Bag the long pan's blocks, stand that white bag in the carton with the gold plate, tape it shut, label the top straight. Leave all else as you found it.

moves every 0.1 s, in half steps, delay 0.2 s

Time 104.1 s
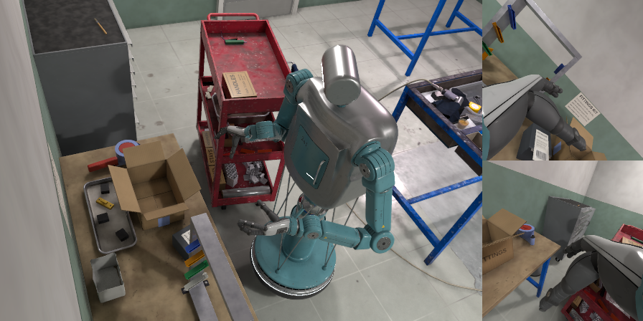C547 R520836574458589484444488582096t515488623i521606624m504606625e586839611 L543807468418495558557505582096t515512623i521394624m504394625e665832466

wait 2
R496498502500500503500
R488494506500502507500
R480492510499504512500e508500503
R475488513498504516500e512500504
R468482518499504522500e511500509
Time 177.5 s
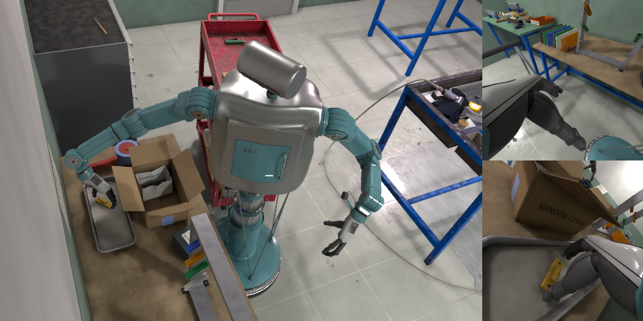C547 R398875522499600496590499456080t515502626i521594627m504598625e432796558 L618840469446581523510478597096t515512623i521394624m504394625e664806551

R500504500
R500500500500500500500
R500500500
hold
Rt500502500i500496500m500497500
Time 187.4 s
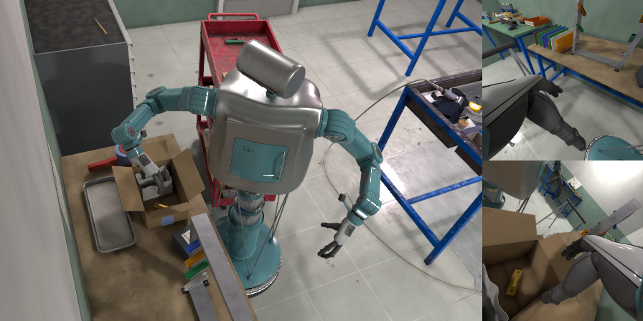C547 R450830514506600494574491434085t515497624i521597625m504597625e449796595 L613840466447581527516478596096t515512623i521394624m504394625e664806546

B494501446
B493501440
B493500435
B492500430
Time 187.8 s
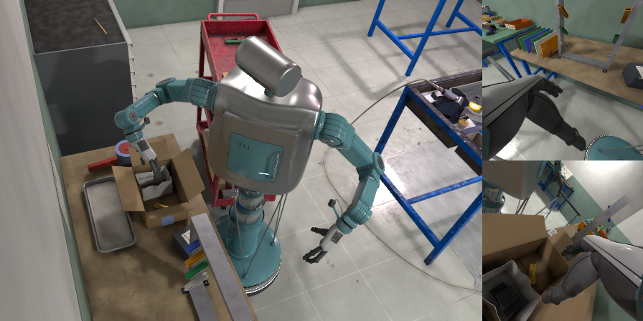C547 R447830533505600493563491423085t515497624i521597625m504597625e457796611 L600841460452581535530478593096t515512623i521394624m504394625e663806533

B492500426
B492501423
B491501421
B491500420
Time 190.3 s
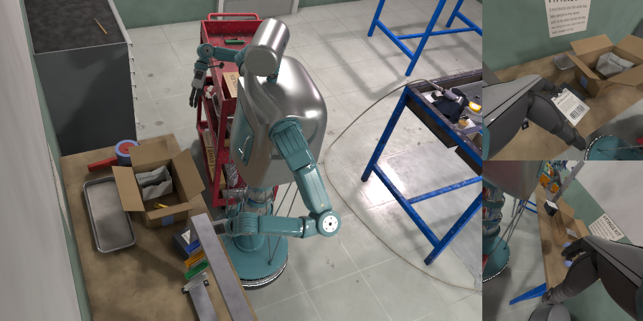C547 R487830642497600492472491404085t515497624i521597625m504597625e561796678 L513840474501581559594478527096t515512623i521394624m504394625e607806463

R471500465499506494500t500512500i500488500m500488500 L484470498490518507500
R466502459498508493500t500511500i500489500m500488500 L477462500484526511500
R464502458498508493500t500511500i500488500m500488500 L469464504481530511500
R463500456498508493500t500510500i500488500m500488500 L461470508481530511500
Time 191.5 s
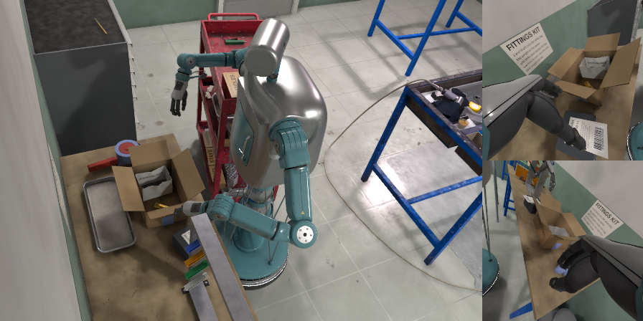C547 R467831617509599488456493410029t515524624i521568625m504569625e530797681 L492830479506597525597500475096t515512623i521394624m504394625e578803446

R463502456498508493500i500501500 L448500518482532514500
R463500456498508493500 L448500518483532512500
R464500455496508495500 L448500518481530511500
R464500455496508495500 L450500519480530513500
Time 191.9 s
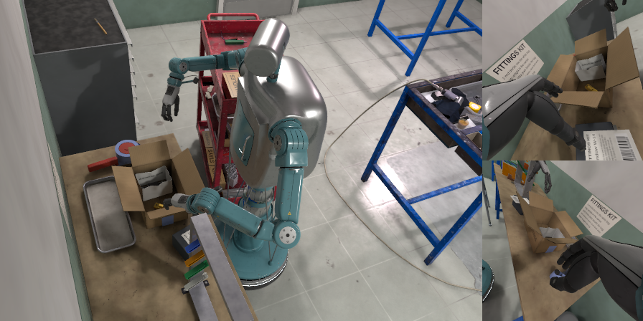C547 R460831609512598486451494413030t515524625i521569625m504569625e521799678 L481831482502599512589504455096t515512623i521394624m504394625e568804447

R464500458498508493500 L450500519482530514500
R464500458499508494500 L450500519482530514500
R464502455498508496500 L451500518482530514500
R464502458496508495500 L455500516483528512500
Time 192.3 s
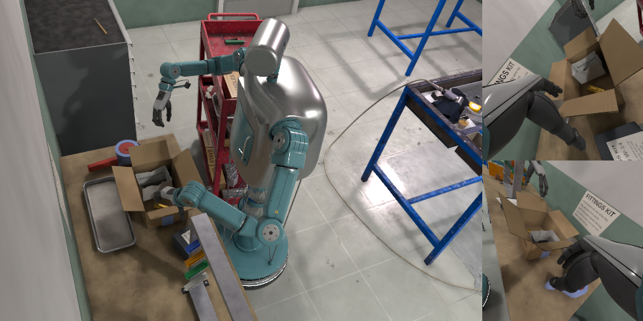C547 R452831600517597484446495416030t515524625i521569625m504569625e510802671 L470831485494600499576504436096t515512623i521394624m504394625e555805449

R470500464496508495500 L466500512487520507500
R478500473498506496500 L477500507491512506500
R488500486 L490502503498506503500
R496500495
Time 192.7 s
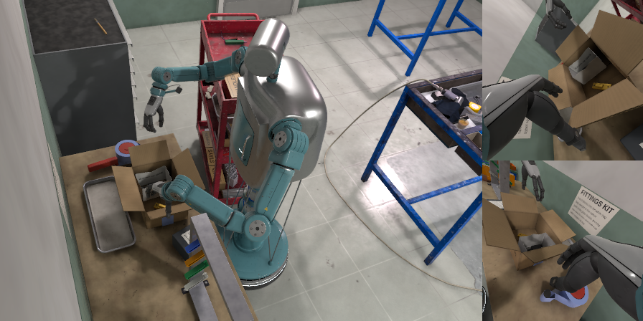C547 R445831590520596481441496419030t515524625i521569625m504569625e502805662 L460831488485598489562500422096t515512623i521394624m504394625e545804452

L500500500500500500500
R500500500
R500502500 L500502500
R500514500 L500514500
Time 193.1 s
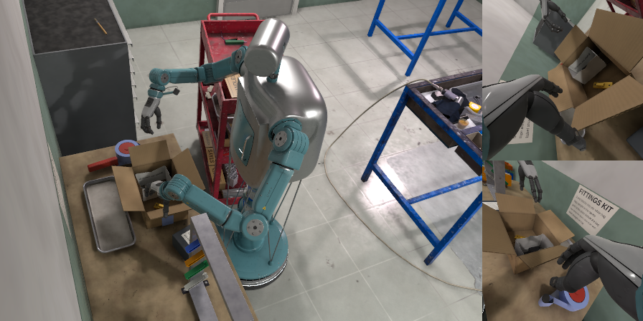C547 R444832588520596481440497420030t515524625i521569625m504569625e501806660 L459831489483598488560500420096t515512623i521394624m504394625e544803453

R500530500 L500530500
R501548498 L499548502
R502558494 L498558506
R508532476 L492532524
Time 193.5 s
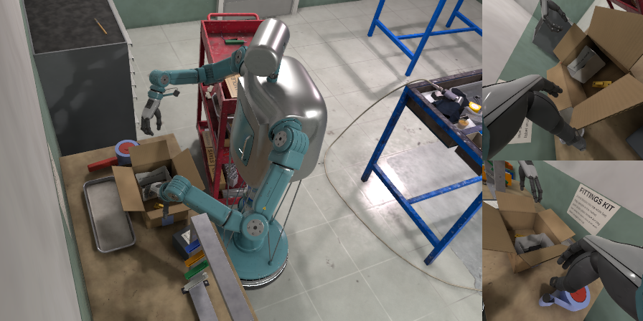C547 R444836588520596481440497420030t515524625i521569625m504569625e503808660 L459835489483598487560500420096t515512623i521394624m504394625e545805454

R517496458 L486496542
R519470449 L481466551506502502500
R521462446 L480454553515504504500e472504524
R526470439 L479458557522504504500t502495502
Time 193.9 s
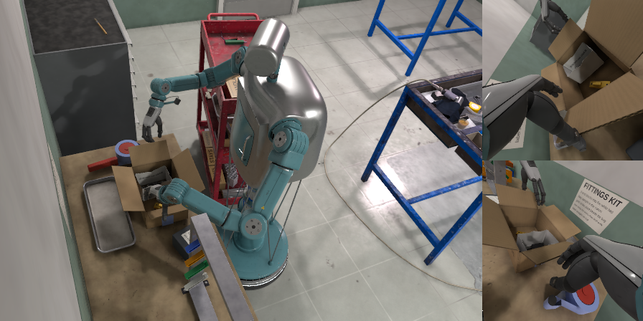C547 R445841584520596481440496420029t515524625i521568625m504569625e503810657 L457840493484598487560500420096t514514622i521394624m504394625e543807457

R528482433501500498500i501504501 L479468560525504507500t502493503
R530496432 L477480563530504508500t503492503
R528508431i501504501 L475494562528502506500
R524520435e504524452 L476512557520500500500t502495502
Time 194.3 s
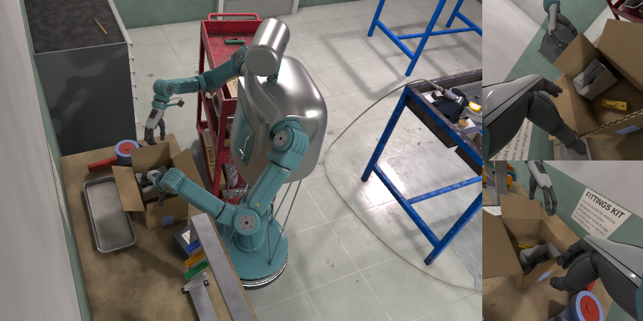C547 R450834572520596480440496420029t515524625i521568625m504569625e500811651 L453831505480598501557512419096t514516622i521394624m504394625e538808462

R524530443 L477528553512500494500
R518536456 L479542544503500490500
R512536469i500503500 L482552534494500485500
R507532480 L485558526488500483500
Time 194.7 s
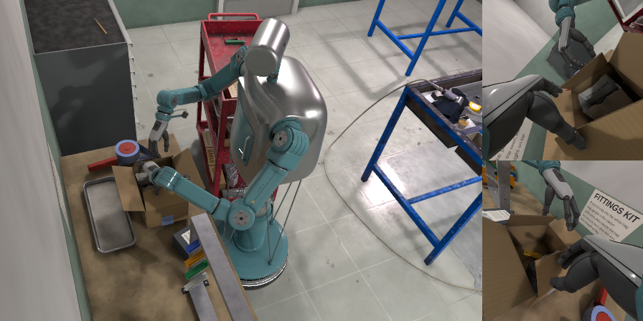C547 R456838558520596481440497420030t515524625i521569626m504569625e500816641 L448833518480597516557524421096t515512623i521394624m504394625e534811470

R507528488 L488558519485500483500
R504524491 L492552514487498485500
R502516494i500501500 L494542511489498489500t501499500
R504498501i500499500 L498528506492500494500t500499500
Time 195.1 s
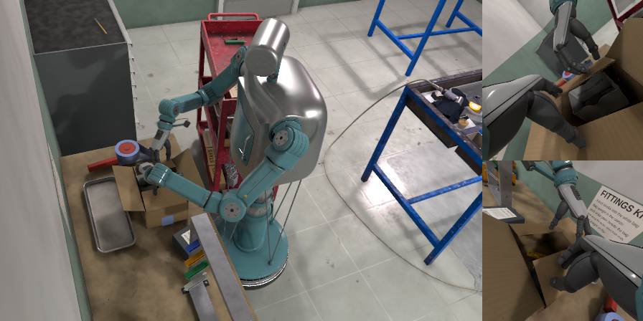C547 R458844553520596481440497420030t515524625i521570625m504569625e502818638 L445845524492599508559511420096t516510624i521394624m504393625e527810477

R509480504i500498500
R511472506
R511472506
R508482503
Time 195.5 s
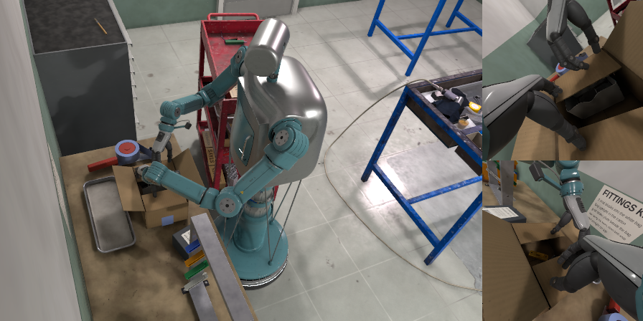C547 R459844553520596481440497420030t515524625i521570625m504569625e503819638 L444850525497600502559503420096t516512623i521394624m504394625e524809480

R502494501 Lt500498500
hold
L501504498501500498500t500499500
Lt500501499
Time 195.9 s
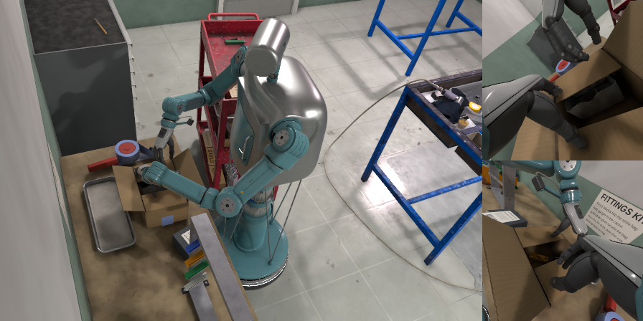C547 R461840554520596481440497420030t515524625i521569625m504569625e503818639 L444850526497600502559503420096t515512623i521394624m504394625e524809480

Lt500505498
Lt500502500
Lt500504500i500496498m500498499
Lt501510496i500488494m500492496
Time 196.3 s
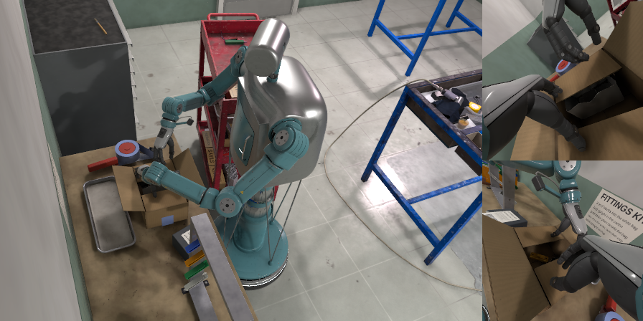C547 R461840554520596481440497420030t515524625i521569625m504569625e503818639 L444850526498600503560503420096t515513621i521394624m504394625e524809480

Lt502517490i500480487m500485491
Lt500519486i500479485m500483489
Lm500484488
Lt499506494i500493493
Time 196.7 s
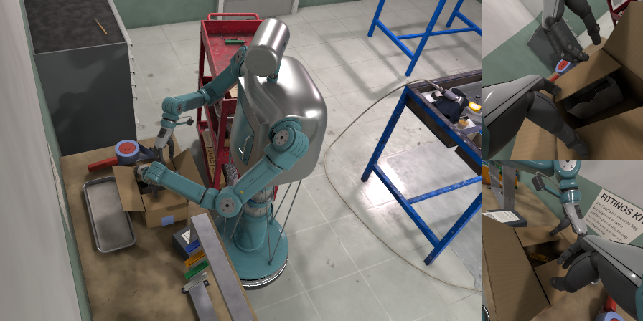C547 R461840554520596481440497420030t515524625i521569625m504569625e503818639 L444850526498600503560503420096t516524618i521384620m504386621e524809480

Lt499503497m501493494
Lt499501498m501496496
Lt497500499
hold
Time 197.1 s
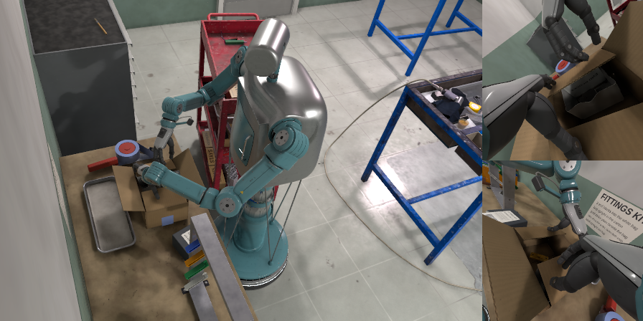C547 R461840554520596481440497420030t515524625i521569625m504569625e503818639 L444850526498600503559503420096t515537606i521371608m504370608e524809480

Lt500499500m500501501
L500502500
R503494500499494502500 L497504508498504499500t502499500
R507488498499488504500 L496508515495508496500t501499501i500501500m499502502
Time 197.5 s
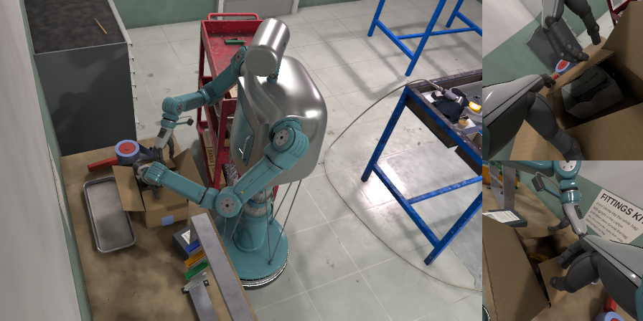C547 R461840554520596481440497420030t515524625i521569625m504569625e503818639 L444850526498600503560503420096t514537605i521370607m505367606e524809480

R514480495498480506500 L496510522495512496500t501499501
R519474495498472509500 L497514520495510496500t501499501
R528470496496468512500 L499516512497506498500m500503502
R534472498496466512500 L500518503t501498502
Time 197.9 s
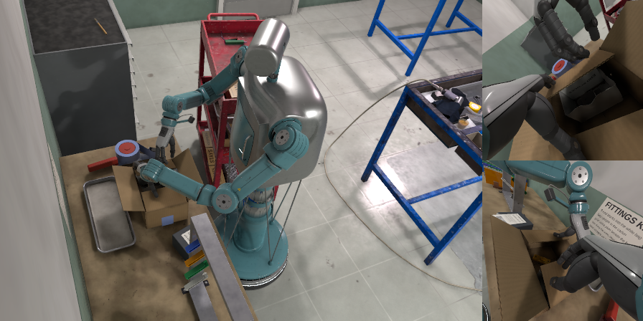C547 R463837553519597482449494414030t515524625i521569625m504569625e501817640 L443851529500600500554500416096t515537605i521370607m503368607e521807482

R540480503497464510500 L500516500t501498502m501503503
R547486508497464510500 L501514498m501503503
R551492512496466512500 L501512498t501498502
R555496514496466512500 L501512498m501504503
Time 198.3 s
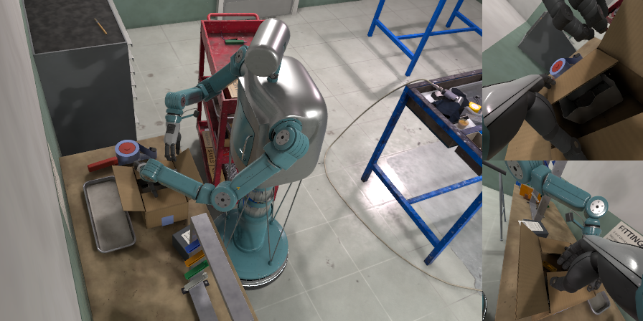C547 R471832553514598484474488404030t515524625i521569625m504569625e499815643 L443853530500600500553500415096t516537605i521370607m503368607e520807484

R557496514497466510500
R557496514497464510500 L503512500t500498502
R559498515497464510500e513498520 L503512500m501505503
R556502515497466510500e515500517 L503514500m501505504
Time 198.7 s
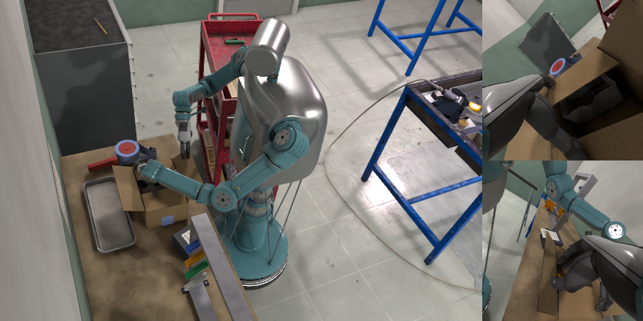C547 R483831556509598484500484401030t515524625i521569625m504569625e501814648 L443853530500600500553500415096t516537606i521371607m504368607e520807484

R549520515496470509500 Lt499498502
R537542511498476506500
R516556502499486504500
R491556496 L501514498
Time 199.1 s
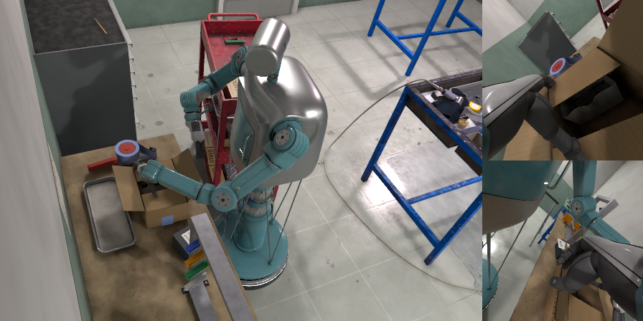C547 R494833559505598483525482405030t515524625i521569625m504569625e504813652 L443854530499600500553501415096t516537606i521371607m504369608e520807484

R470522490
R452482483 Lm502505503
R443460479500500497500
R437460477501500496500
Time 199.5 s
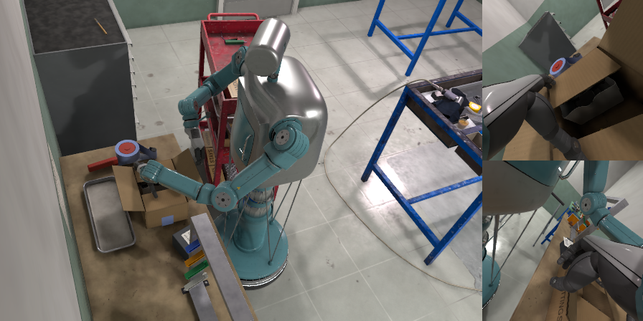C547 R490839557505598483529483406030t515524625i521569625m504569625e504814651 L443854530499600500554501416096t515536606i521371607m504369608e520807484

R428472475504502491500
R424486474507502485500m499501500 Lt500498501
R424504474508502483500
R428514472507502488500m499500500 Lm501506503
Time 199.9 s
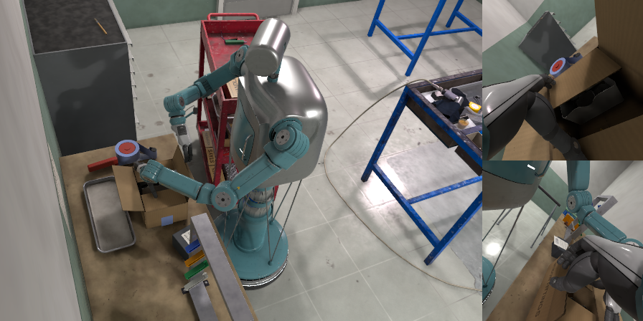C547 R479833553510598484529482406030t515524625i521569625m505569625e495812644 L443854530499600500554500416096t515536606i521371607m504369608e520807484

R437528474511500496500m499500500 L504512498m501506504
R449542478514500501500 Lt500498502
R468552486515500504500
R486556495514500505500
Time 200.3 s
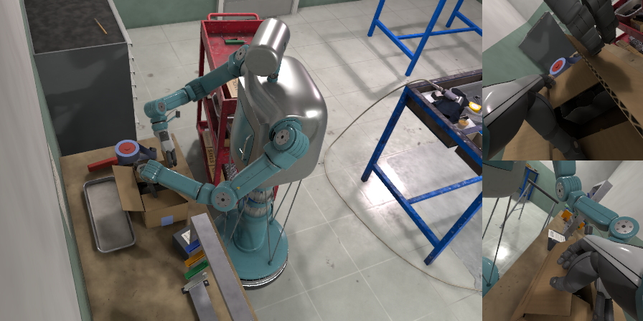C547 R465837547517598491528486405030t515524625i521569625m504569625e486808632 L443854530499600500554501416096t515536606i521371607m504369608e520807484

R498550499510498503500 Lt501498501
R502542501509500502500 L504510498
R503526502506500502500 L502496497
R503514502m500501501 L500478493t501499501
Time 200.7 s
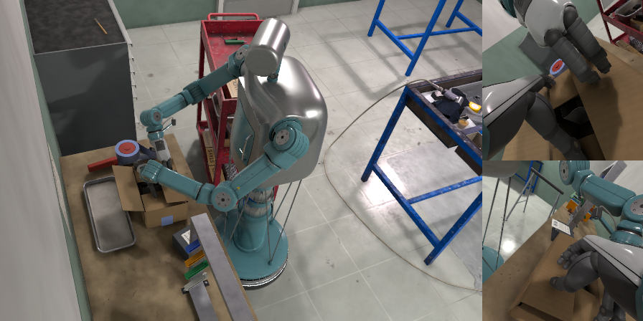C547 R462846546515599499529495404029t515525624i521569625m504569624e485808627 L443854530499600500554501416096t515536606i521371607m504369608e520807484

L497454488495500496500
Rt501498500 L492432481497494498500t500501499m500499499
L484430468494482495500t500502499m499496497
Rm501501501 L475436453490472490500m499496497
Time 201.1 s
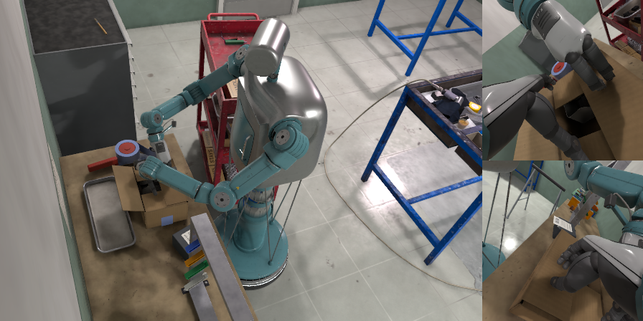C547 R462848546514599501529497404029t515525624i521569625m504569625e485808626 L442847528501600498554498416096t516535607i521371607m505375611e519806483

R503508502 L461450435489468489500m499497498
Rt501498501 L448464420489468489500
L442476415490468490500
L442482421492472491500
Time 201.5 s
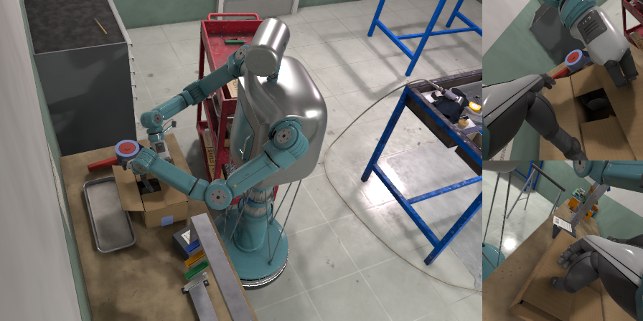C547 R462848546514599500529496404029t515525624i521569625m504569625e485808626 L436835516509599492569489429096t516537606i521371607m504370608e514799480

L456488439492480494500
L472492458492486497500
Rt501497501 L486496479
hold
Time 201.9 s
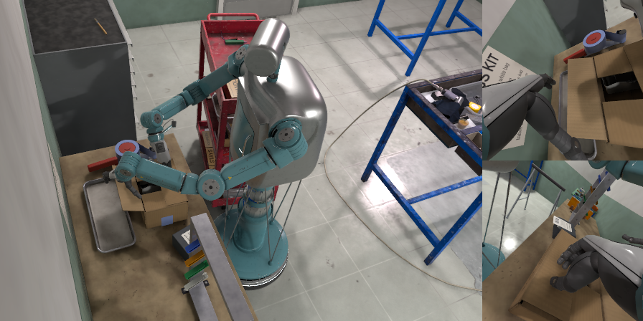C547 R462848546514599501529497404029t515525624i521569625m504569625e485808626 L426831501517598489580480443096t516537606i521371607m504370608e506787480

Rt501496500m500502501 L499500502500500500500
hold
L500502500
Rm499502501
